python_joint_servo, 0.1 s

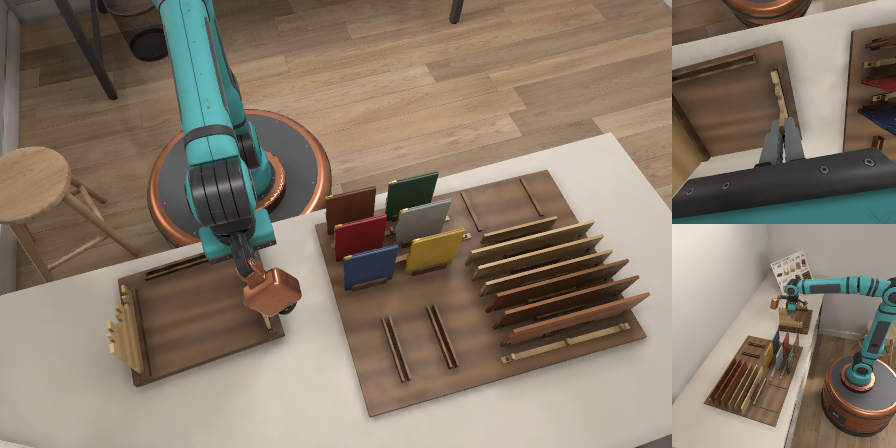R joints 13 -6 107 0 79 -5, 577 -119 130, 0 0 -100, 14 99 0, 5. Base. Camera 998 -154 930, -45 23 -86, 47 88 -1
arm.servo_j([0.226, -0.109, 1.873, 0.001, 1.374, -0.087])
arm.gripper.move(0.005)
base.move(0.000, 0.000, 0.000)

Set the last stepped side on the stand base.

arm.servo_j([0.227, -0.106, 1.883, 0.001, 1.362, -0.081])
arm.gripper.move(0.000)
